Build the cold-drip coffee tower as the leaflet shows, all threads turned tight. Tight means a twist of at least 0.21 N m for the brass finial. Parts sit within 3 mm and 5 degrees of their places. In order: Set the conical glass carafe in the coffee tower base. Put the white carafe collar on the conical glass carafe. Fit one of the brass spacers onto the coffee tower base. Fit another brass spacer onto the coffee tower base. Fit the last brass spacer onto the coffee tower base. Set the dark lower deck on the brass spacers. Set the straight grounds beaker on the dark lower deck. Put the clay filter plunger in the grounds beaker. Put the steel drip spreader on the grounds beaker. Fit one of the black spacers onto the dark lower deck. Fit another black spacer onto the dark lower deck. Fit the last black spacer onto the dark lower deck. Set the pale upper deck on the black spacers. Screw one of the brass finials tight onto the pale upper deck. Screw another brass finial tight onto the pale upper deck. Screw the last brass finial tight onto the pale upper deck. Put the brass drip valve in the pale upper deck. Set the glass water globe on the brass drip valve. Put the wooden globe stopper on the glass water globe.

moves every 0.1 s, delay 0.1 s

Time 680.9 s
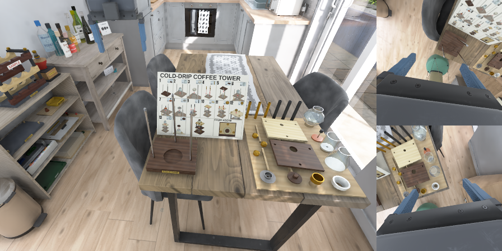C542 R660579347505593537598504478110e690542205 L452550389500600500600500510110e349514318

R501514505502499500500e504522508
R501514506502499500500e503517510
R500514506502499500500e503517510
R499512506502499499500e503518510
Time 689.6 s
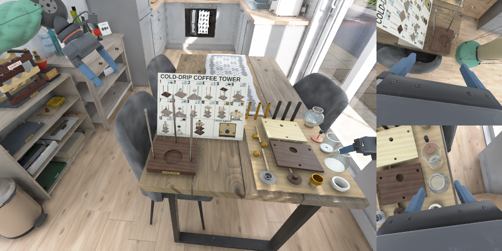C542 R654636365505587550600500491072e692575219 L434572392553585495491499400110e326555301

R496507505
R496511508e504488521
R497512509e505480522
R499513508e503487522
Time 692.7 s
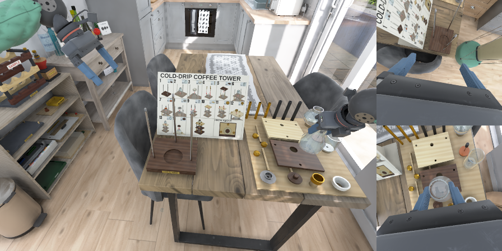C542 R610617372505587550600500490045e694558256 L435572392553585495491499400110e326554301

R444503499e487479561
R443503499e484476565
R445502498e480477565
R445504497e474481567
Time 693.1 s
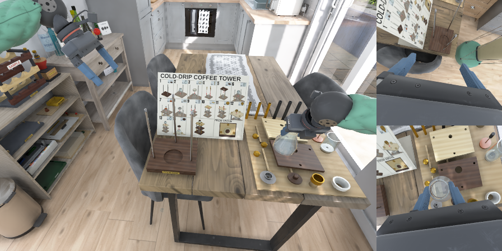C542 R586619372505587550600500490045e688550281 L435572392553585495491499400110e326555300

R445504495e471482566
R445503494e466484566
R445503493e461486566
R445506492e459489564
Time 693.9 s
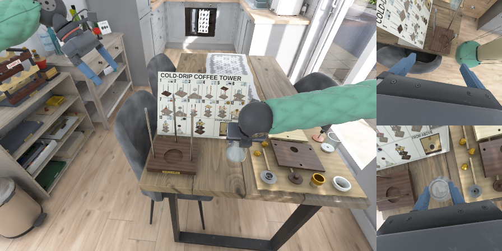C542 R539624366505587550600500490045e654540332 L435572391553585494491499400110e327554300

R449507484e444505548
R448507482e440506546
R449507482e439508541
R449507484e438511536
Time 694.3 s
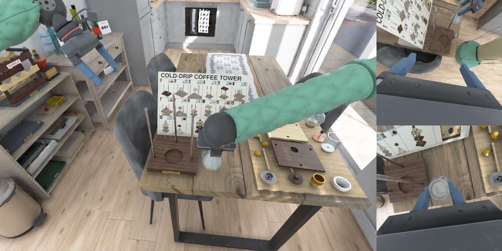C542 R520628360505587550600500490045e635541348 L435572391553585495491499400110e327554299

R448506487e438512532
R449503493e442507527
R454499504e452504520
R463494517e468501512
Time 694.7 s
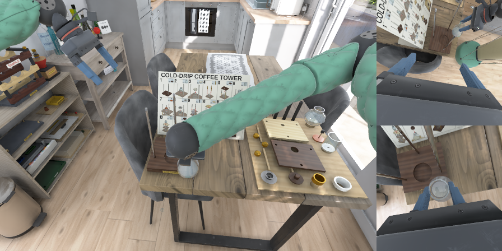C542 R497631355505587550600500490045e609544362 L435572391553585495491499400110e327554299

R476489533e485496504
R489487543e500494499 Le502501506
R496497542e504500499
R498508533e501508501
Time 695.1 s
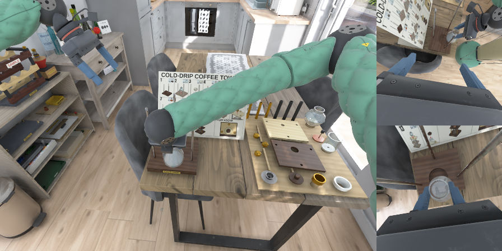C542 R486628367505587549600500491045e601542365 L436571391553585494491499400110e328553300

R500517518e498514502
R500517508e497515502
R501513501e497510502
R501506499e498506502
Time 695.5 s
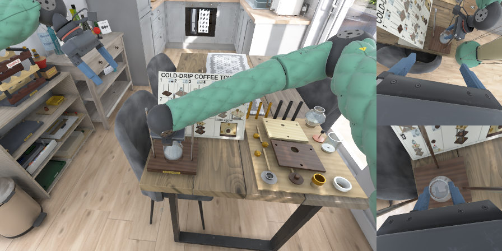C542 R485634377505587549600500491045e600545365 L435571391553585495491499400110e328553299

R501502498e498506501 Le502501505
R501503498e498507501
hold
hold
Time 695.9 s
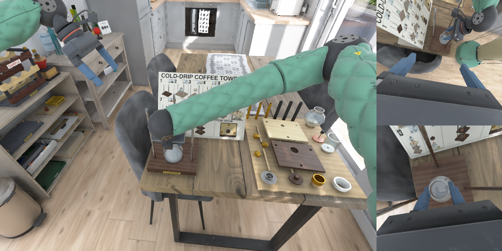C542 R485637377505587550600500491045e600548365 L435572391553585495491499400110e327554299

hold
hold
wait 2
R502499499
R503499499
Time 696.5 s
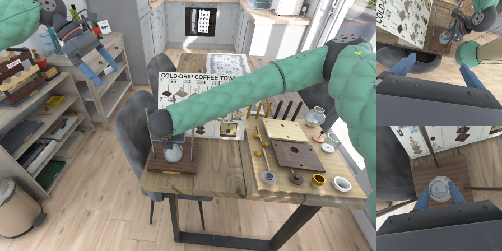C542 R485637377505587550600500491045e600548365 L435572391553585495491500400110e327553299

hold
hold
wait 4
R501501499
R501503499501500500500
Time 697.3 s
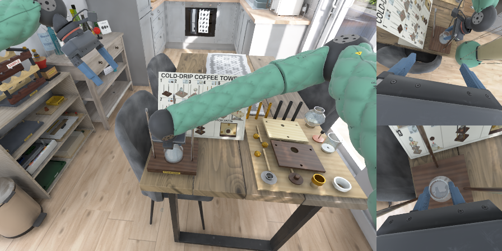C542 R485637377505587550600500491045e601548365 L435572391553585495491500400110e327553299

R501504499
R501503499
R501503499
R501503499
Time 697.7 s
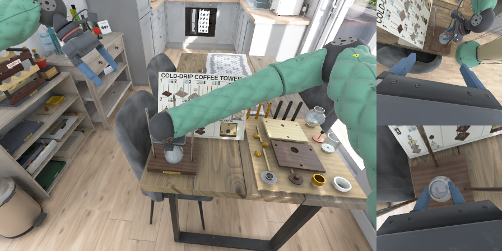C542 R485639377505586550600500491045e600549365 L435572391553585495491499400110e327553299

R501502499
hold
hold
hold
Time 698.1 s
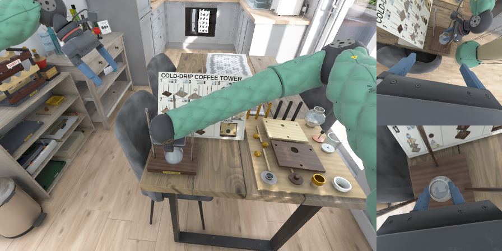C542 R485641377505586550600500491045e600550365 L435572391553585495491499400110e327553299

R500500499
R500502499500500500519
R501502499
hold
hold
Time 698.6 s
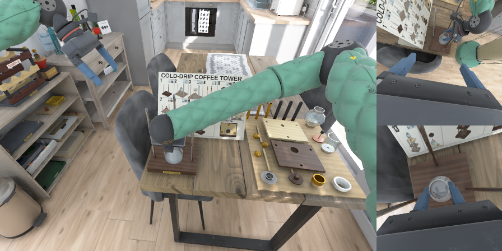C542 R485641377505586550600500491053e600551365 L435572391553585495491500400110e327553299

hold
hold
R501491495
R501483489e499492500
R502474482e500487499
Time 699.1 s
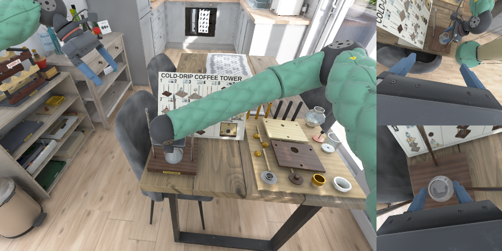C542 R485640376505586550600500491064e600549365 L435572391553585495491499400110e327553299

R504469476500500500512e502485498
R513477472e509491496
R522491471e517498495
R532510473e524509493
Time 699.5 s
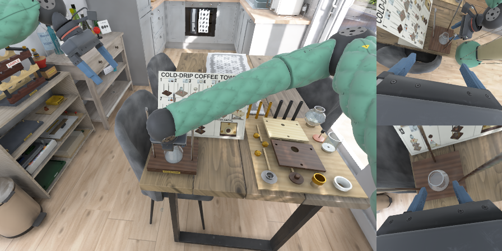C542 R487629368505586550600500491072e602543364 L435571391553585495491500400110e328553299

R537524477e528518491
R541529482e534521488
R544528487e539519484
R547522494e545512479
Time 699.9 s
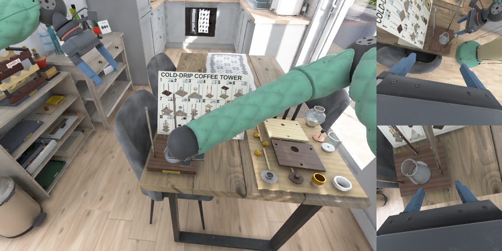C542 R502638358505586550600500491076e615548360 L435571391553585494491499400110e328553300

R550516501e552506473
R553508508e555498467
R553505512500500500500e556498462
R552499517e554494459
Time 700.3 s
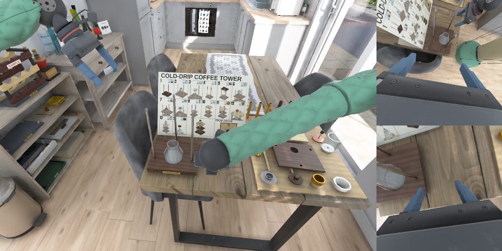C542 R523647358505587550600500491076e636552348 L435572391553585495491500400110e327554299

R551497519e550492458
R549493521e542491459
R549493521e541495457
R549490521e541503453
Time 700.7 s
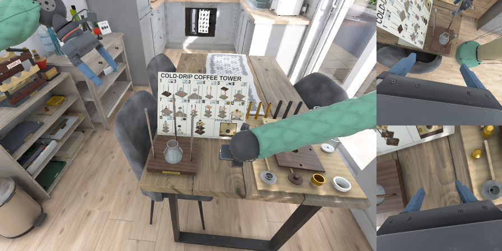C542 R545646367504587550600500491076e658549330 L435572391553585495491500400110e327554299

R551491519e540510450
R552492514
R552492509
R554493503
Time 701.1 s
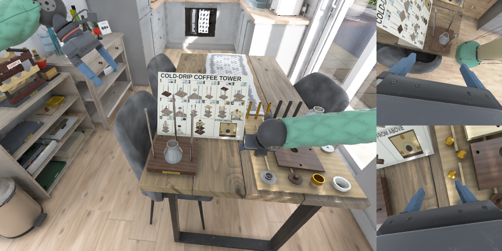C542 R566642375504587550600500491076e675551307 L435572391553585495491500400110e326554300

R553494498
R554495491
R551496485
R549498478
